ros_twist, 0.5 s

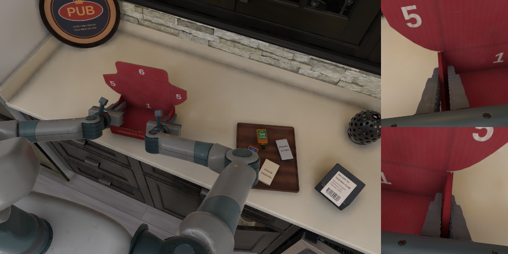R 701 -2 27, 81 3 -58, 4 -100 1, 10. L 688 225 51, 82 2 -57, 2 -100 0, 13. Base. Camera 14 -276 1151, 50 14 -85, 26 -96 -1

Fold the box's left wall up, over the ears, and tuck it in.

right_twist: {linear: {x: 0.000, y: 0.000, z: 0.000}, angular: {x: 0.00, y: 0.00, z: 0.00}}
right_gripper: {position: 0.009}
left_twist: {linear: {x: 0.000, y: 0.001, z: 0.000}, angular: {x: 0.00, y: 0.00, z: 0.00}}
left_gripper: {position: 0.000}
cmd_vel: {linear: {x: 0.000, y: 0.000}, angular: {z: 0.000}}
